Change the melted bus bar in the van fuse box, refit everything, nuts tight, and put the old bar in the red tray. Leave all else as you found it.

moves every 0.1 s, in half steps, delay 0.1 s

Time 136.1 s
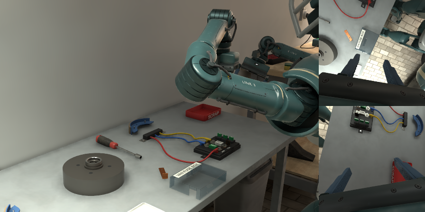C518 R592620676457584468413469538110e686597673 L545588547500600499588500453061e525558480

R378520470463548486500e402518514
R377518461466548483500e396510509
R377514452469548480500e394502502
R379510447473546477500e391490495
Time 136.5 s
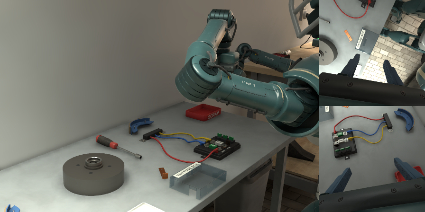C518 R564625669454580462431495573110e664601676 L545588547500600499588500453061e525559480

R382508441477546477500e391480489
R389508440484546478500e396472483
R398508438488544477500e401466476
R408508442494544478500e406462470
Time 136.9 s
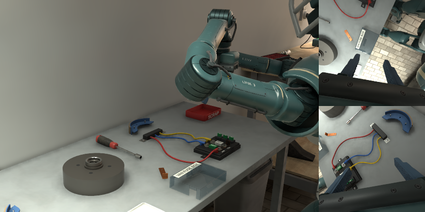C518 R539627656456582465461518590110e639597674 L545588547500600499588500453061e525558480

R417508446501546478500e409454464
R427508453504546482500e419454460
R434506460508544486500e430456456
R442504468511542490500e435454454
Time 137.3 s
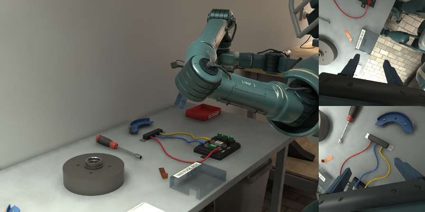C518 R521629645459589480497521598110e619588666 L545588547500600499588500453061e525558480

R448500475514542493500e443452451
R454496484514540498500e451454452
R457488490516538503500e454462451
R460484496517536505500e462464453
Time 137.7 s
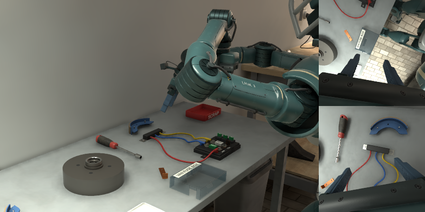C518 R510628640460592502528510595110e606578655 L545588547500600499588500453061e525559480

R464482497516532507500e468466453
R470478500516528509500e475468458
R474478499513524510500e479472462
R476478500510520511500e484476467
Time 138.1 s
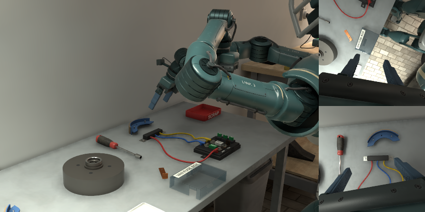C518 R502624639458588522550502587110e599571645 L545588547500600499588500453061e525558480

R479478502509516510500e488482473
R484482502508512508500e492488479
R488486501506508507500e494488484
R494492499505506504500e498494490
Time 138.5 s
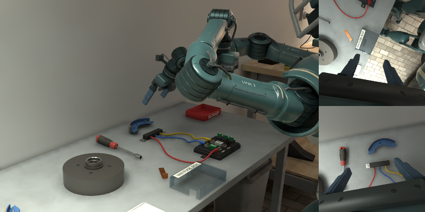C518 R498620640455583533559500581110e596566639 L545588547500600499588500453061e525558480

hold
R500500500500500500500
R500500500
hold
hold
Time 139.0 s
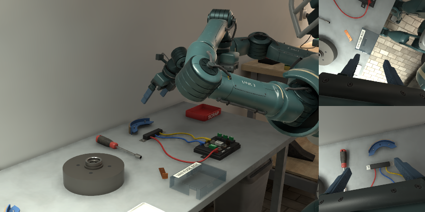C518 R498619640454582535561500580110e595566637 L545588547500600499588500453061e525559480

B500502500
B500507500
B500513500
B500518500
B500523500
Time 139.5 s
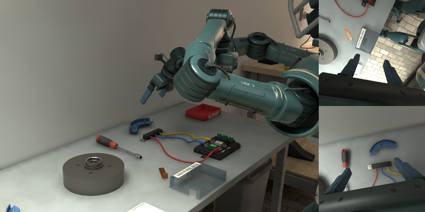C518 R496619638454582535560500580110e593566635 L543588545500600499588500453061e523558477

B500527500
B501530500
B501533500
B500534500
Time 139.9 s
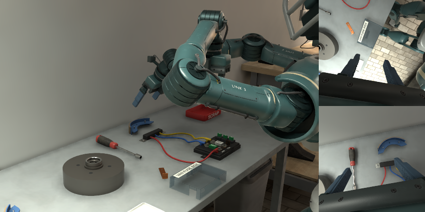C518 R489619628454582535560500580110e586566626 L536588536500600499588500453061e516558468

B500535500
B501534500
B501533500
B500530500
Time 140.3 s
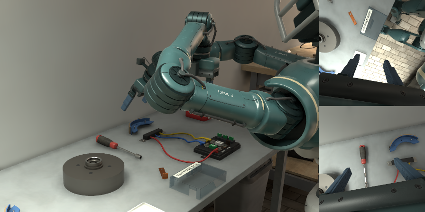C518 R479619616454582535560500580110e577566614 L526588524500600499588500453061e506559456

B500527500
B500523500
B500518500
B500512500
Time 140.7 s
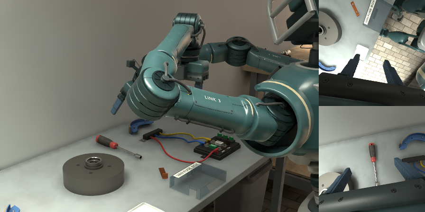C518 R472619606454582535560500580110e569566604 L519588514500600499588500453061e499559447

B500506500
hold
hold
hold
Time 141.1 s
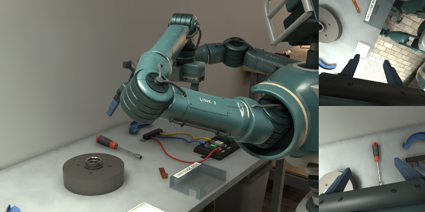C518 R470619604454582535561500580110e567566601 L517588511500600499588500453061e496559444

hold
hold
R499510502500500500460
R501524503500502500460
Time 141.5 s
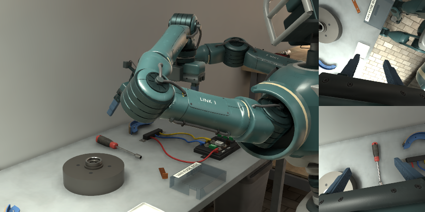C518 R470619604454582535560500580110e567566602 L517588511500600499588500453061e497559444

R500542504500502500460
R500556504500502500460
R499564506500504500460
R499566506500504500460
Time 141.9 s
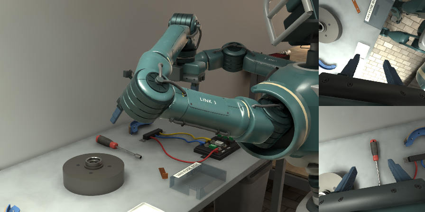C518 R470629605455582536562500579075e566570602 L517588511500600499588500453061e497559444

R499566506500504500460
R501566507
R499566506500502500500
R499566506500504500500
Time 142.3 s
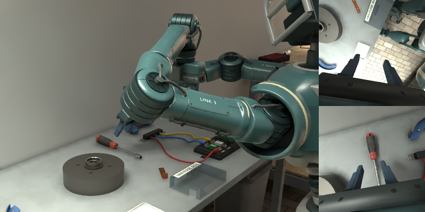C518 R470644607456582537564500577039e565578601 L517588511500600499588500453061e497559444

R500558504
R500550504
R499542502
R500534500
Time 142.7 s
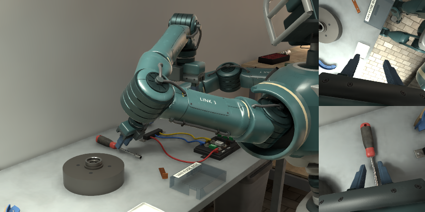C518 R469656608457582537565500576031e563587598 L517588511500600499588500453061e497559444

R500524500
R500516500
R500510500
R500510500500502500500
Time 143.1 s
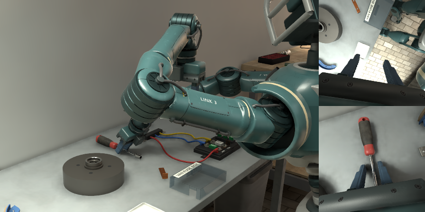C518 R469660608456582538565500576030e563590596 L517588511500600499588500453061e497558444

R500510500500502500469
hold
hold
hold
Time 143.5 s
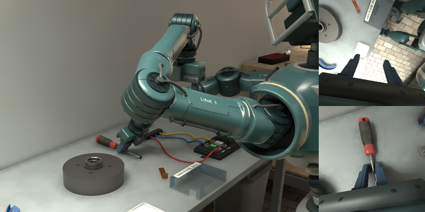C518 R469660608456581538566500575013e563590596 L517588511500600499588500453061e497559444

hold
hold
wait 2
R502504501
R501498503
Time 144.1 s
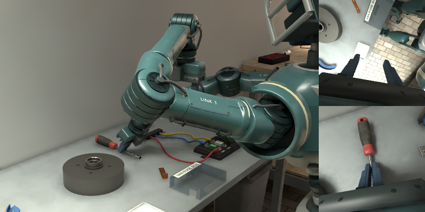C518 R469660608456581538566500575006e563590596 L517588511500600499588500453061e496559444

R501482503
R501462503
R500442500
R500428500
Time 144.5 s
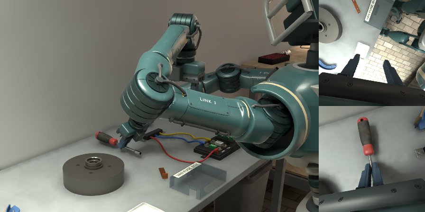C518 R469655608457582538566500575006e563588598 L517588511500600499588500453061e496559444

R500418500
R503416499500496500500
R518424493496486498500
R539434486493472497500e544438559 L499500502501498498500
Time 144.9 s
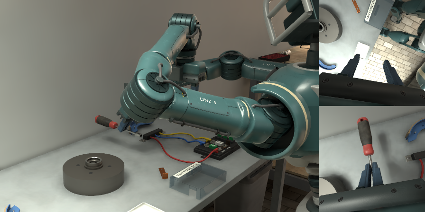C518 R470637607456582536564500577006e565577601 L517588511500600499588500453061e497558444

R562452477490454498500 L500502509504490495500
R582466468489438500500 L500504520511482490500
R596470461488428501500 L499508537520466480500
R602470457489424506500 L499510552527450468500
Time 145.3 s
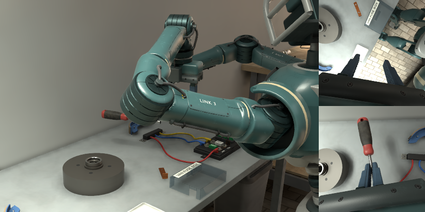C518 R485627602447584512530505595006e579566618 L517589515506600506592497462061e496560443

R606470457488424512500 L497510562529440458500
R608470458487424519500 L495508566529438454500
R608468458489426526500 L495508566525440448500
R608466458489428530500 L495508566521444442500
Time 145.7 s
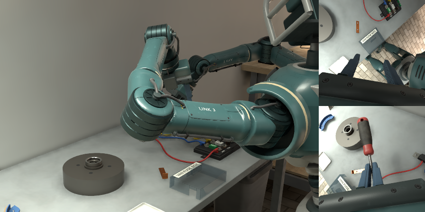C518 R508620592442577473472512595006e605569636 L516591528528590534595469503061e497566439

R605466459489430535500 L493506565518448438500e502526486
R600468461490436537500 L492504562515452437500e501520494
R581474470491452531500 L493504560512456433500
R556482481492468523500 L494502559510462432500
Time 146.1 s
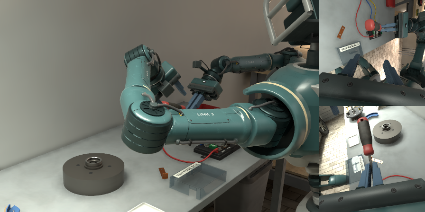C518 R531613584446560441428504570006e628581643 L514592542548565559563428528061e497572437

R529492489496482514500 L492502547507472444500
R509498495 L493500530504482462500
L498500514502490481500
R500500500498500499500 L500500504
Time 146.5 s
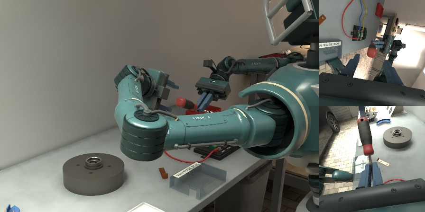C518 R536611582448554433421499561006e635586643 L513593551555543572526410534061e495577438

hold
hold
hold
B500498500
B500493500
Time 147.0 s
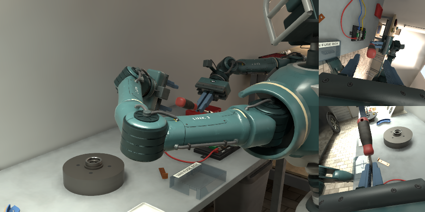C518 R536611582449554433421500561006e635586643 L513593552555542572526409534061e495577438

B500487500
B499482500
B499478501
B500474501
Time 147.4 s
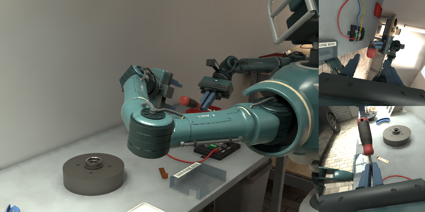C518 R540611587449554433421500561006e638586647 L517593556555542572526409534061e498577442

B500470500
B499467500
B499465501
B499465501
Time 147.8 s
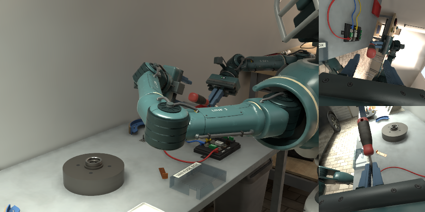C518 R549611597449554433421500561006e646586657 L525593567555543572526409534061e507577452

B499465501
B499465500
B499467500
B500469501
